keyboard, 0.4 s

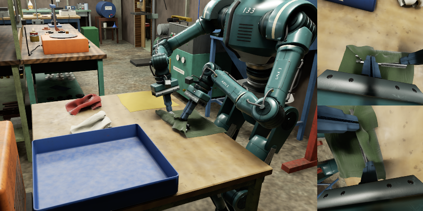R 53 470 1148, 20 98 -2, -89 18 -42, 0. L 111 467 1058, -49 84 -20, -36 1 93, 2. Base. Camera 518, 1 37 93, 100 -2 0

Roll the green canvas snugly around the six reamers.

L> z2
